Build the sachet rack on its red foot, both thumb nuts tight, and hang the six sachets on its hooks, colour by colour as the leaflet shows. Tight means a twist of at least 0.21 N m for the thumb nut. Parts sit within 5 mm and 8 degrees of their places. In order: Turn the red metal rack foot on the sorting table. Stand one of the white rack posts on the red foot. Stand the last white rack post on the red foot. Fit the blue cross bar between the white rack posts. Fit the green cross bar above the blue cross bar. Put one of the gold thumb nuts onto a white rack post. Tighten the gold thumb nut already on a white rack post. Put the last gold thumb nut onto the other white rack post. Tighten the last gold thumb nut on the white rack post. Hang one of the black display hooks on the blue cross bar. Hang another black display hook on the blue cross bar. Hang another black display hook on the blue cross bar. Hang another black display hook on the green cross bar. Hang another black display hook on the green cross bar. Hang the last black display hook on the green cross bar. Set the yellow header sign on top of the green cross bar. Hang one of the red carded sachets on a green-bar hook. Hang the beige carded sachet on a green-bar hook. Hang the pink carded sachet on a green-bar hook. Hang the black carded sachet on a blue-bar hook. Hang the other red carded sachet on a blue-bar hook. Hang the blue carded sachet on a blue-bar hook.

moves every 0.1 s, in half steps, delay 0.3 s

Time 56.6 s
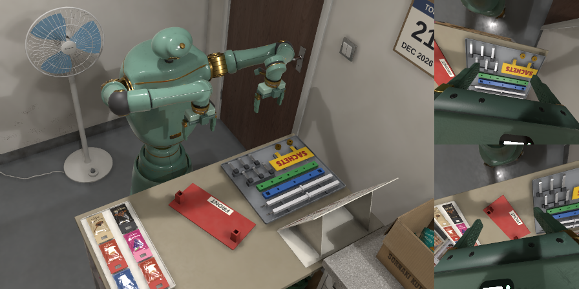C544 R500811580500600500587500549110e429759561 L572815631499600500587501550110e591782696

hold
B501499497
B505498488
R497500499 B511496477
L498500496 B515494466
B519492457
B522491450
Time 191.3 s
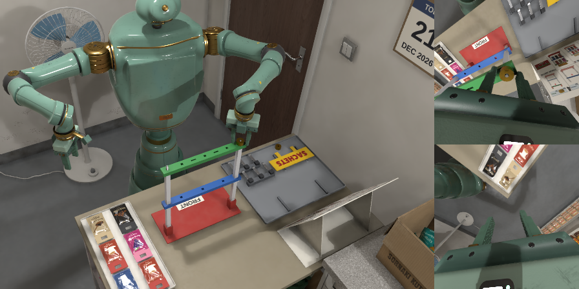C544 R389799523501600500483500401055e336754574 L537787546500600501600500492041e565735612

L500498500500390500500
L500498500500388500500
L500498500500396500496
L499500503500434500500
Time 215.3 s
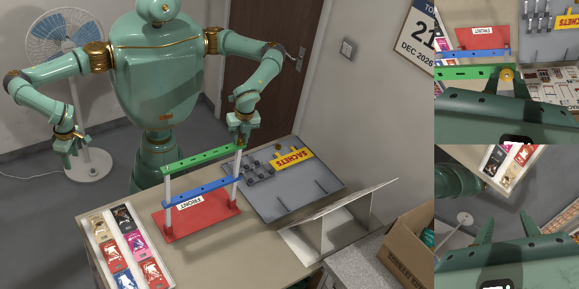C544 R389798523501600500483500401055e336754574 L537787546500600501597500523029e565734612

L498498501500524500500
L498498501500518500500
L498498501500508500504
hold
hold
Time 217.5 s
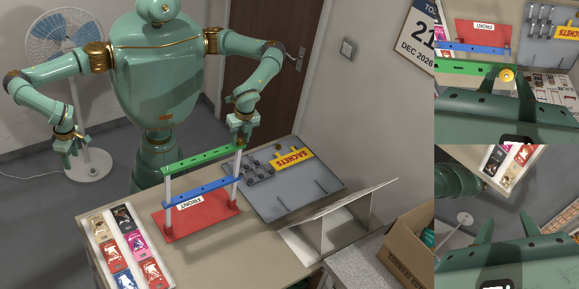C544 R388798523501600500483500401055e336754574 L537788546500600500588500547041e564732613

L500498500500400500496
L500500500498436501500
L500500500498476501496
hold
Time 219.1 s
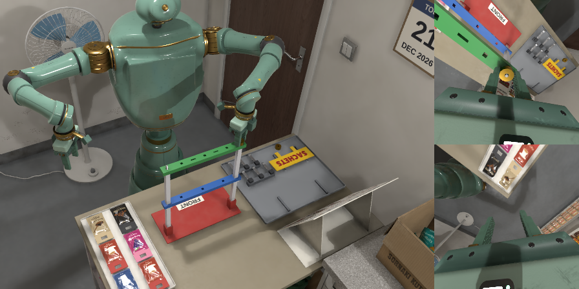C544 R389798523501600500483500401055e336754574 L537787546499600500562500579030e563728613

L500502500500560500506
L500502500500546500500
L499502503500542500506
L499500503500540500500
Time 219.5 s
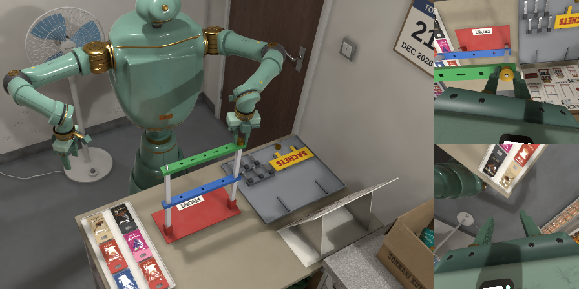C544 R388798523501600500483500401055e336754574 L537787546499600501599500517030e565735612

L499500503500546500500
L500500500500574500500
L500500500500602500506
L498500501500618500506
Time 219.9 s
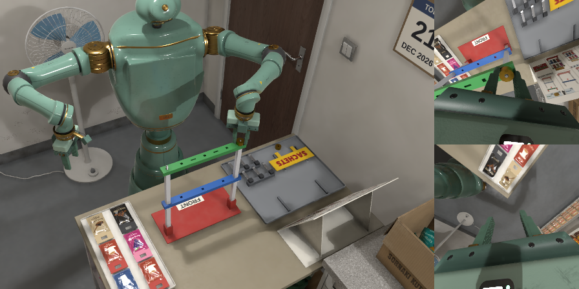C544 R389798523501600500483500401055e336754574 L537787547500600501599501486029e565737612

L498502501500622500506
L498502501500624500500
L498502501500624500500
L499500503500624500506
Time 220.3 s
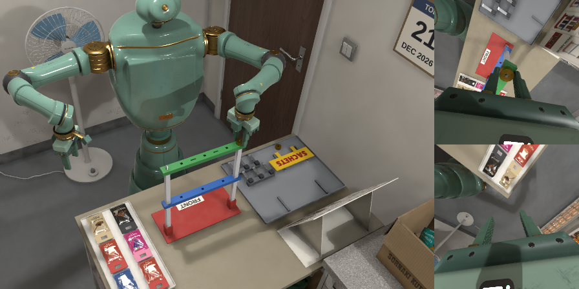C544 R388799523501600500483500401055e336754574 L537787546500600501573501432030e566743611

L499500503500624500506
L501500502500622500500
L500500500500620500506
L500500500500622500500e496512497
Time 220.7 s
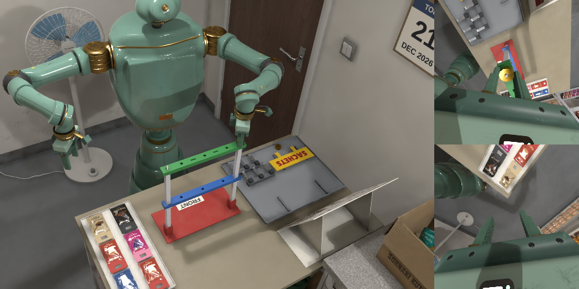C544 R388799523501600500483500401055e336754574 L537788546500600500481500402029e566750609

L499502503500618500500e500500500
L499500503498590501500
L500500500500560500506e501500502
L500500500500500500500e500500500
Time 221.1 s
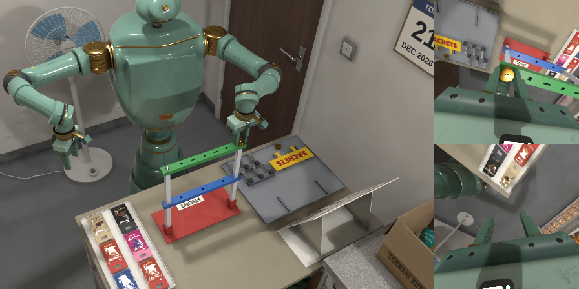C544 R389798523501600500483500401055e336754574 L537788546500600501412500452028e564755608

L498500501500480500506
hold
L501500502500500500506
hold
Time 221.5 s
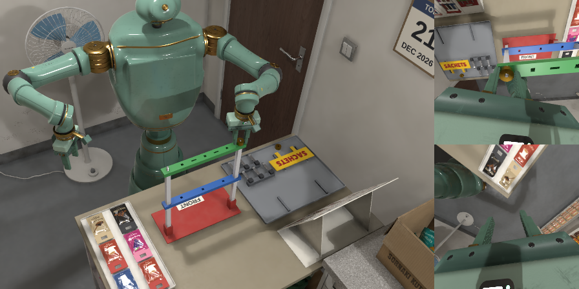C544 R388799523501600500483500401055e336754574 L537788547500600501403500476029e565755608

hold
L500500500500498500490
hold
L501500502500500500500
L499500503500506500500
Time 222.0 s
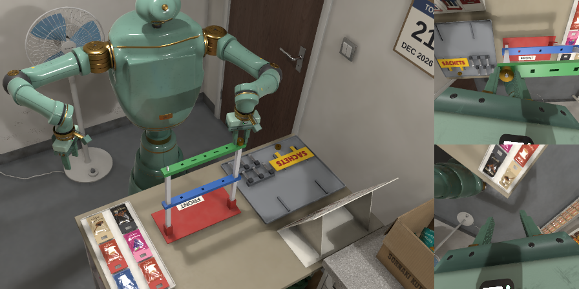C544 R388799523501600500483500401055e336754574 L537788547500600501403500475029e565756608

L501500502500512500500
L500500500500514500500e500496500
L500500500500516500500
L501500502500496500500e500504500
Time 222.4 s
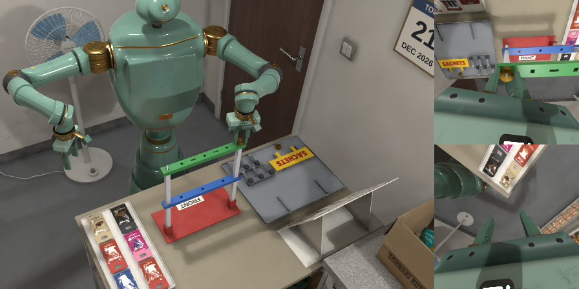C544 R388799523501600500483500401055e336754574 L537788547500600501403500477029e565756608

hold
hold
hold
hold
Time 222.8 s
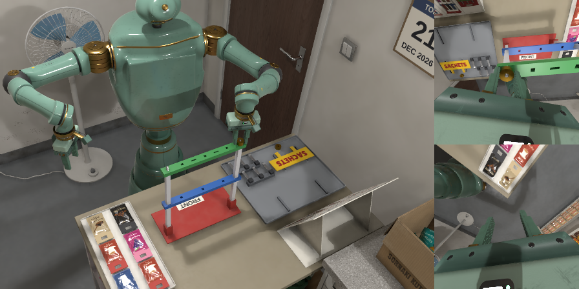C544 R388799523501600500483500401055e336754574 L537788547500600501402500478029e565755608

L499498503500506500500
L500498500500514500500
L500498500500512500500
hold
hold
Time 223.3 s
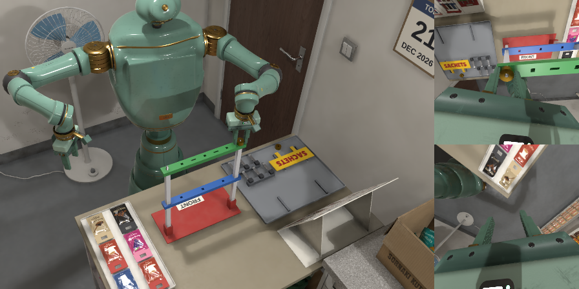C544 R388799523501600500483500401055e336754574 L537788547500600501402500480029e565756608

hold
hold
L501498502500502500515
hold
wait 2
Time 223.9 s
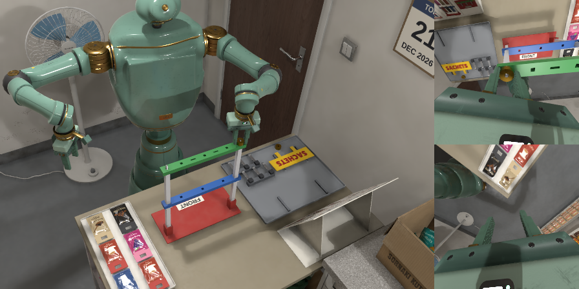C544 R389798523501600500483500401055e336754574 L537788546500600501401500483029e564756608

L498492501
L498478501e501474502
L500462504500496500496e502458504
L503450510501492502500e504452507
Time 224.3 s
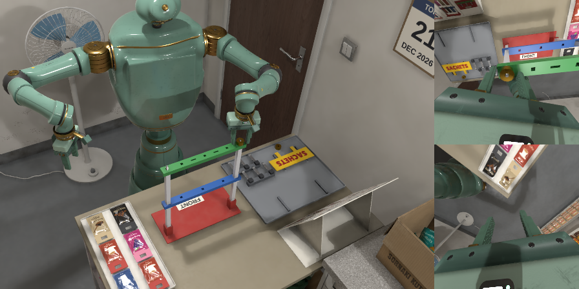C544 R388798523501600500483500401055e336754574 L537787547500600501401500484044e564756608

L504464527504482507500
L509498551509466513500
L517526572512452521500
L520542586516440523500
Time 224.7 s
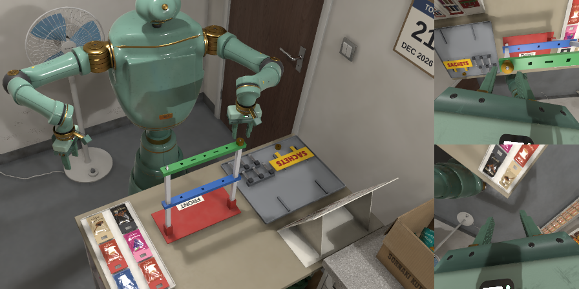C544 R388799523501600500483500401055e336753574 L537779548499600501402499480040e565749609

L519548593517436525500
L520550595517434525500
L523550591519434524500
L528552589520432522500
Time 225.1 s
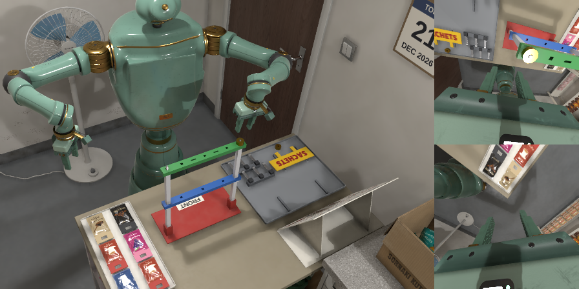C544 R389799523501600500483500401055e336754574 L540785563483598506417489446040e575749620

L532554584520432519500
L535554581520434514500
L539554579521432512500
L542556577522432509500
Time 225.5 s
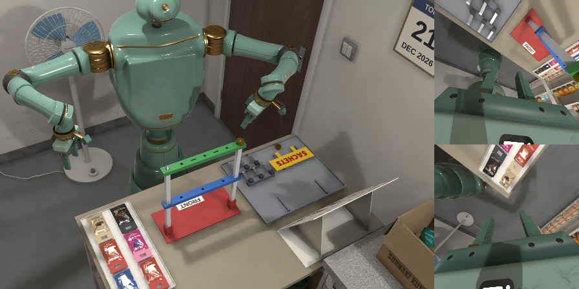C544 R389798523501600500483500401055e336754574 L545796582465593505454487412040e586756643

L547556573522432509500
L550558569523434506500
L551558568524434504500
L550558567525434501500
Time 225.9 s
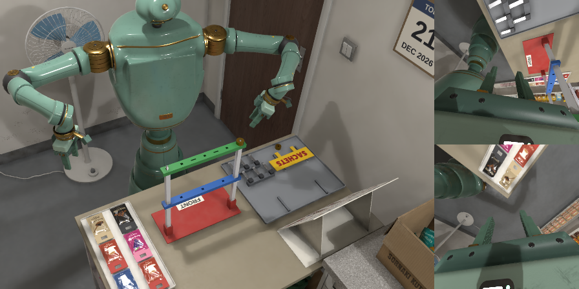C544 R388798523501600500483500401055e336754574 L553807598456590499502500400040e589759667

L553558567525434501500
L553558567525434501500
L555560567525434501500
L556560564525434501500
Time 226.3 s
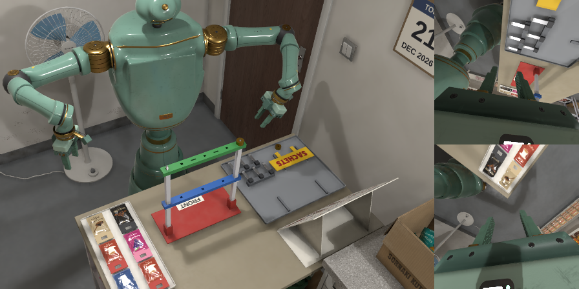C544 R388798523501600500483500401055e336754574 L563820612456589493549517414040e586756685

L558560563524434499500e486494536
L561560561525434497500e488496526
L564560558524432495500
L568562556523434493500
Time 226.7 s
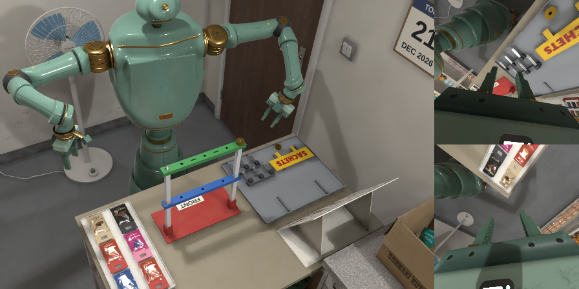C544 R388798523501600500483500401055e336754574 L574831625459590489579530446040e583752695

L569562551522434489500
L575564548522434485500
L579564544522436482500
L585564536523436478500
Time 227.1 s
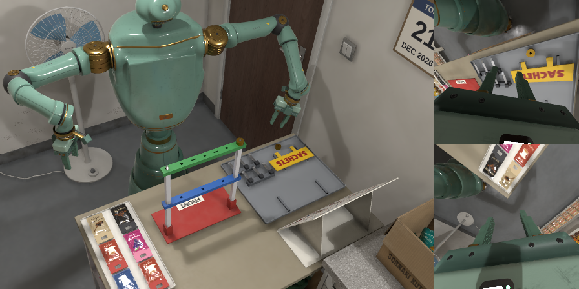C544 R388798523501600500483500401055e336754574 L589845639469594487595532501040e581752699

L582560531522440476500
L571552527518448478500
L555540522514460482500
L538528515510472488500
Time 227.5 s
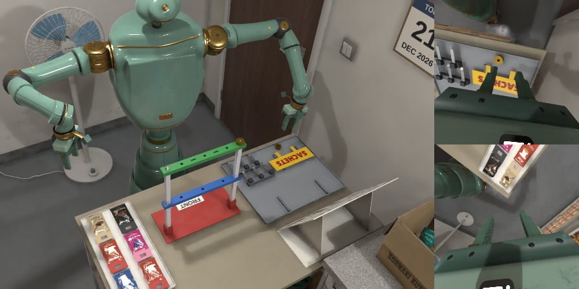C544 R389798523501600500483500401055e336754574 L605859648487599492586515549040e583754695

L523516506505484493500
L510506502
L502500499501498497500
hold
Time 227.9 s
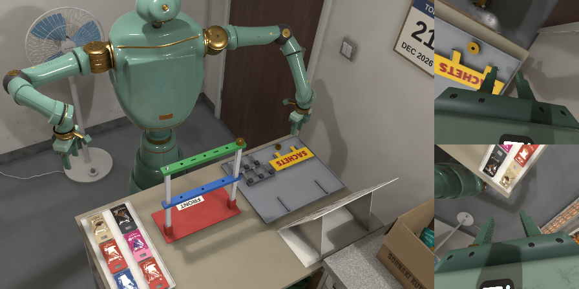C544 R389798523501600500483500401055e336754574 L616866652498600499570502571040e585759689

hold
L500500500
hold
hold
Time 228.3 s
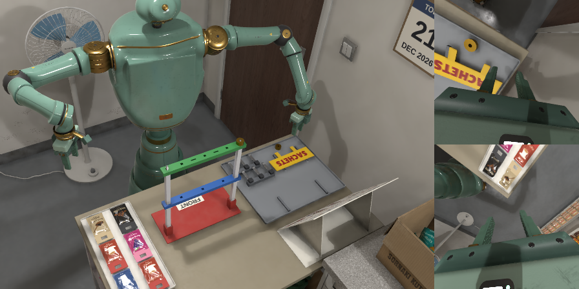C544 R389798523501600500483500401055e336754574 L617867652500600500569500572040e585759689

L500502500
hold
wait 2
B501496500
B503485500
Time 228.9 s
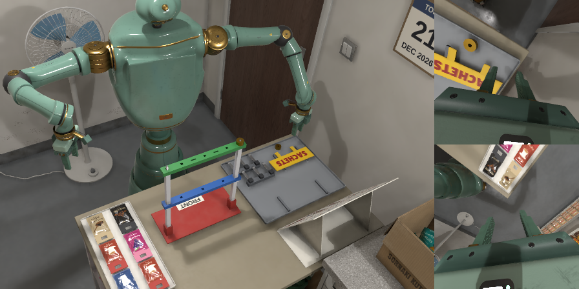C544 R389798523501600500483500401055e336754574 L617867652500600500569500572040e585759688

B506471501
B508460502
B509455501
B508458501
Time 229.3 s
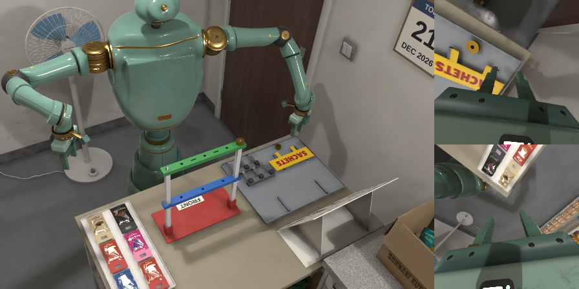C544 R386798522500600499483499401055e334754572 L614868650499600500569500572040e583759687

B506467501
B504480501
hold
L504502503
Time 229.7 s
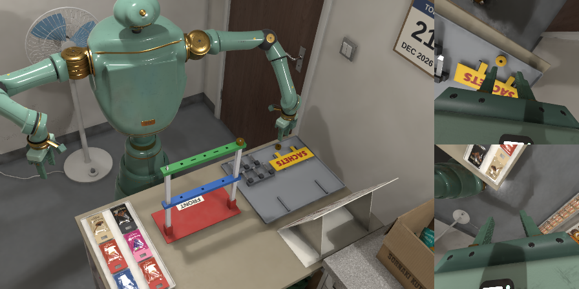C544 R370799511501600500483500401055e319754563 L597867641500600500569500573040e568759678

hold
hold
hold
hold
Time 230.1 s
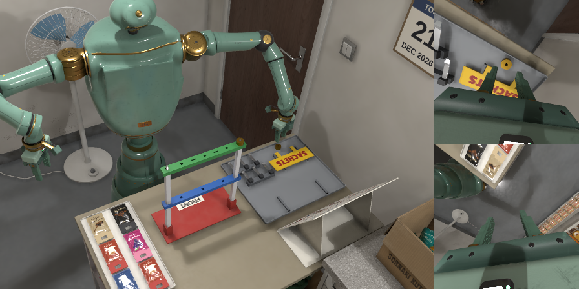C544 R368798510501600500483500401055e315754560 L595867640500600500569500573040e563759676

hold
hold
hold
hold
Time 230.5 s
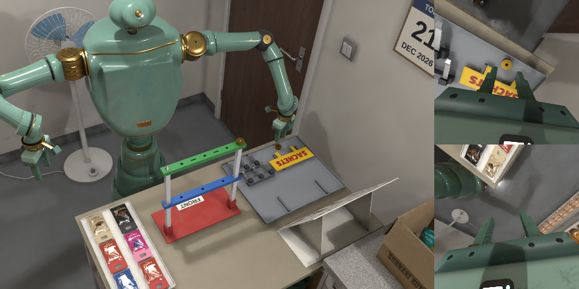C544 R367799510501600500483500401055e315754560 L595867640500600500569500573040e563759676

L499514498
L499530498500502500500
L499536498
L500534500
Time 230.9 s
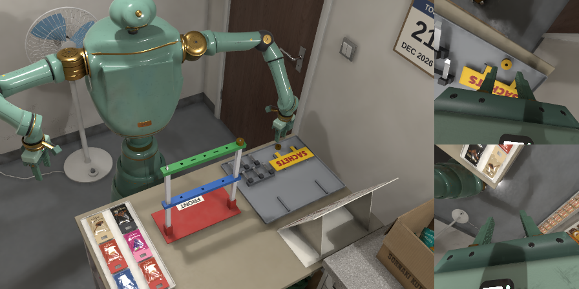C544 R368798510501600500483500401055e315754560 L595867640500600500569500573040e563759676

L500520500
hold
hold
hold
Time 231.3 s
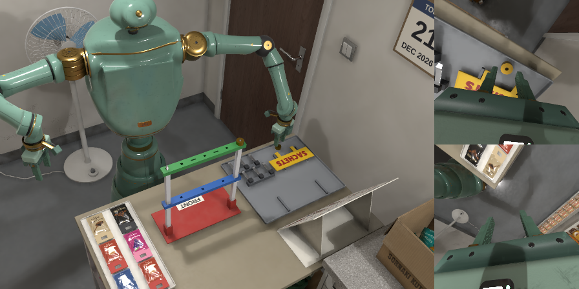C544 R368798510501600500483500401055e315754560 L595875640500600500569500572040e564763672

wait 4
L501508502
L503518501500502500500
L502524499
L501524502
L499522503
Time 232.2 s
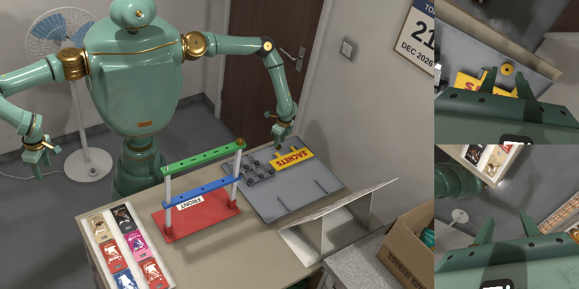C544 R368798510501600500483500401055e315754560 L595875640500600500569500572040e564764671

L500518500
L498510501
hold
L501500502
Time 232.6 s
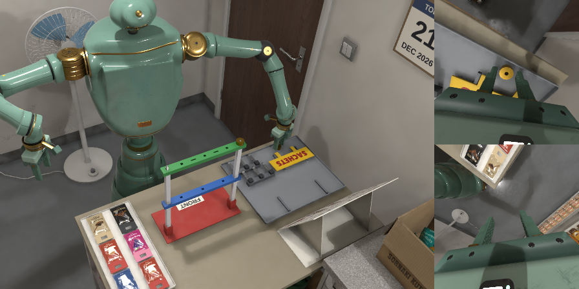C544 R368798510501600500483500401055e315754560 L596880640500600500570500572040e564768669

L500500500500500500460
hold
hold
hold
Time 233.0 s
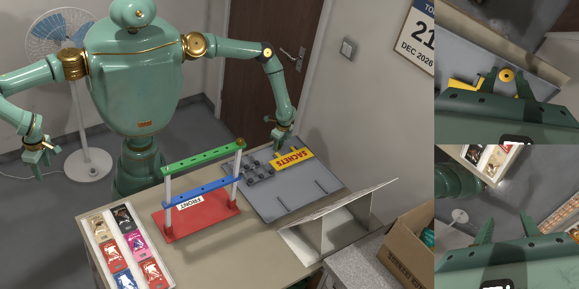C544 R368798510501600500483500401055e315754560 L596882640500600500570500571040e564769668

L500498500
L500486500
L500474500
L501462502
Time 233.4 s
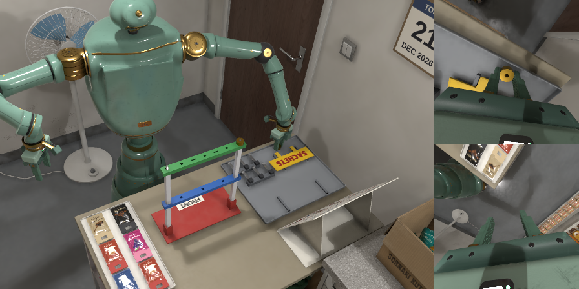C544 R368798510501600500483500401055e315754560 L596882640500600500570500571027e564769668

L500454500
L500454500
L498460501
L500476500
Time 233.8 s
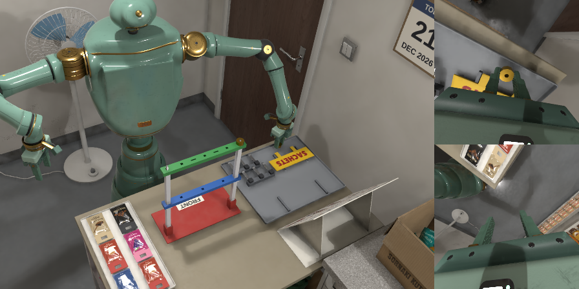C544 R368798510501600500483500401055e315754560 L596877640500600500570500572027e564766670

L500490500
hold
hold
hold
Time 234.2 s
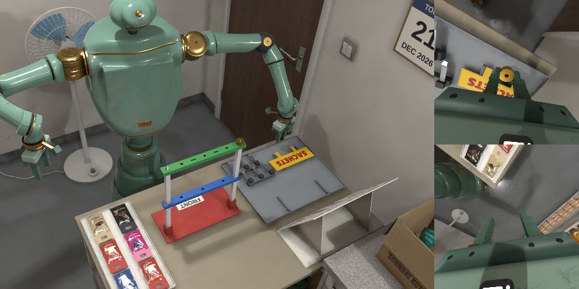C544 R368798510501600500483500401055e315754560 L596869640500600500570500571027e563761675

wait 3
L492488493
L482472482500498500500
L469450468500496500500
L458432456500494500500
L449418445500492500500
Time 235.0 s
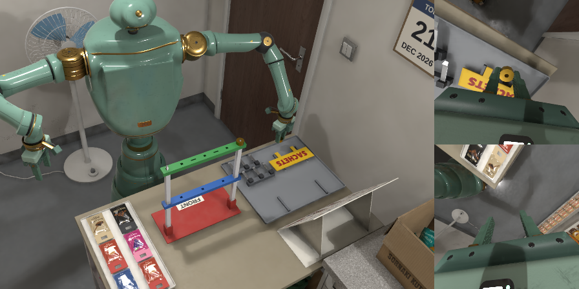C544 R368798510501600500483500401055e315754560 L595869639500600500570500572027e563760675

L444412441500492500500
L440408436499492503500
L440408436499492503500
L437410435501492502500
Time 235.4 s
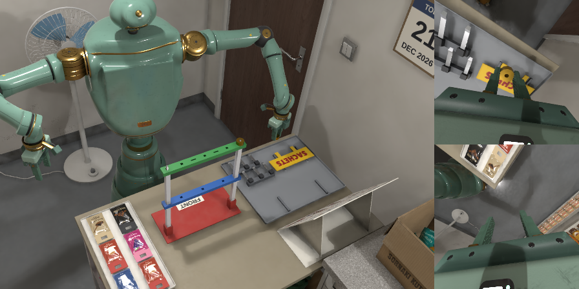C544 R368798510501600500483500401055e315754560 L587856630501600500567499574027e562755679

L437416435501492502500
L434418430501492502500
L433420428500492500500
L430422425500492500500
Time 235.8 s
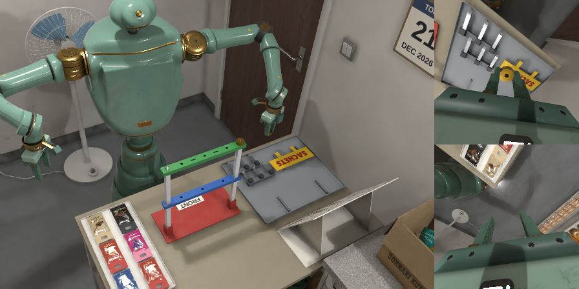C544 R368798510501600500483500401055e315754560 L576839618501600500563500578027e561752681

L427428424501492502500
L425432421501492502500
L425434421498492501500e511518401
L425436419498490501500e507506396
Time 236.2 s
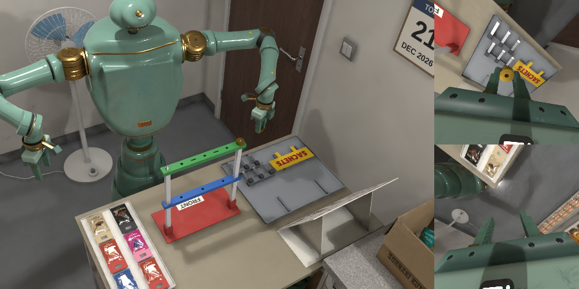C544 R368798510501600500483500401055e315754560 L561820602501600500557500582027e564756673

L425438421500490500500
L424440422501492502500
L424440422500492500500
L424438422500492500500
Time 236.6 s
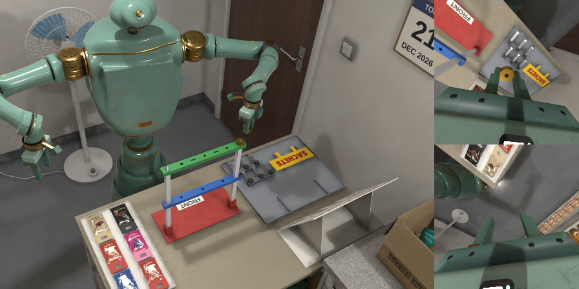C544 R368798510501600500483500401055e315754560 L546807585501600499552500585027e567760653

L424438422498492501500
L423440420498490501500
L423444420498490501500e449442405
L422448418498490501500
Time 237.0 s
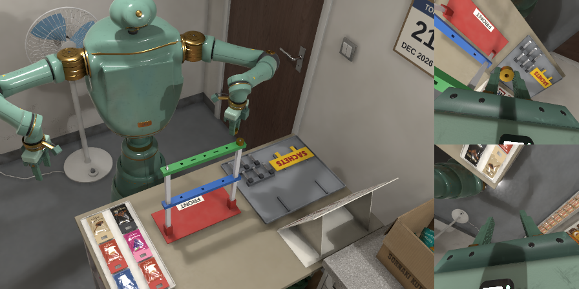C544 R368798510501600500483500401055e315754560 L531794568501600500546499589027e564755629

L422452418497492499500
L418460415497490499500
L417466414498490501500e414476420
L417476412498490501500
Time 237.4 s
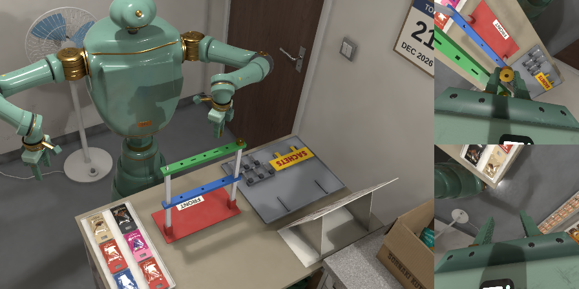C544 R368798510501600500483500401055e315754560 L515783551500600500540500592027e553744609

L416484410498490501500
L416490410496488500500
L417498414496488500500
L428506426496490502500
